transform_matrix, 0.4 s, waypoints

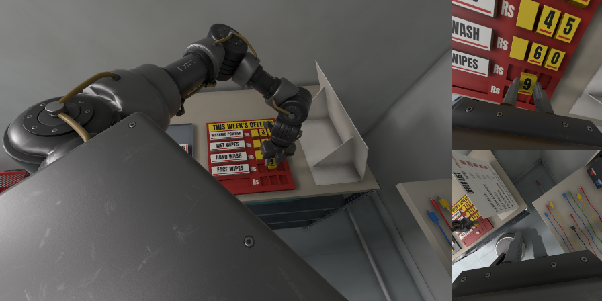R 624 -274 470, 23 19 -96, 47 -88 -6, 20. L 486 171 63, 0 0 -100, 79 -61 0, 29. Base. Head 44 58. Camera 100 48 720, 38 37 -85, 70 -72 0
right matrix: 0.855 0.466 0.229 0.624 0.431 -0.883 0.186 -0.274 0.289 -0.060 -0.955 0.470; gripper: 0.020
left matrix: 0.610 0.793 -0.003 0.486 0.793 -0.610 0.000 0.171 -0.002 -0.003 -1.000 0.063; gripper: 0.029
base: 0.000 0.000 0.000
head: 0.770 1.007

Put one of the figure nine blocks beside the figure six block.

right matrix: 0.855 0.466 0.229 0.624 0.432 -0.883 0.186 -0.274 0.289 -0.060 -0.955 0.470
left matrix: 0.646 0.763 -0.002 0.490 0.763 -0.646 0.001 0.167 -0.001 -0.002 -1.000 0.044; gripper: 0.021
head: 0.767 1.006
